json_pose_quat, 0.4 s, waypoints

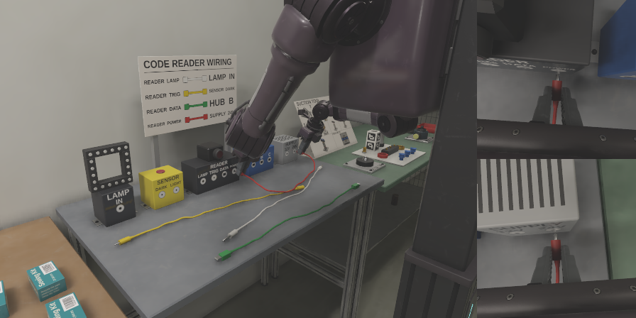R 569 -426 55, 41 0 -91, 1 -100 0, 12. L 566 -65 55, 41 0 -91, 1 -100 0, 13. Base. Camera -233 684 476, 70 -64 -32, -68 -74 0
{"right": {"position": [0.569, -0.426, 0.055], "rotation": [0.001, -0.978, -0.003, -0.211], "gripper": 0.012}, "left": {"position": [0.566, -0.065, 0.055], "rotation": [0.001, -0.978, -0.005, -0.208], "gripper": 0.013}, "base": [0.000, 0.000, 0.000]}

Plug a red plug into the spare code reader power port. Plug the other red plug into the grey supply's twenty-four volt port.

{"right": {"position": [0.581, -0.424, 0.055], "rotation": [0.002, -0.978, -0.002, -0.208], "gripper": 0.000}, "left": {"position": [0.578, -0.065, 0.055], "rotation": [-0.005, -0.978, -0.006, -0.208], "gripper": 0.000}}
